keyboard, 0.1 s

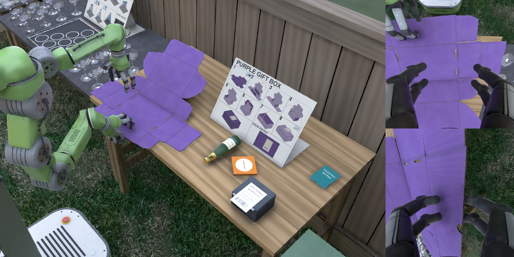R -300 1257 1305, 44 75 50, -50 67 -56, 30, tips 18 -23 130, 18 23 130, -18 23 130, -18 -23 130. L -321 1108 1466, 0 100 0, -68 0 73, 91, tips 18 54 147, 18 -53 147, -18 -54 147, -18 54 146. Base. Camera 2033, 0 69 72, 100 0 0

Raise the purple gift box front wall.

R> x6 index 0 -1 0 middle 0 -1 0 ring 0 1 0
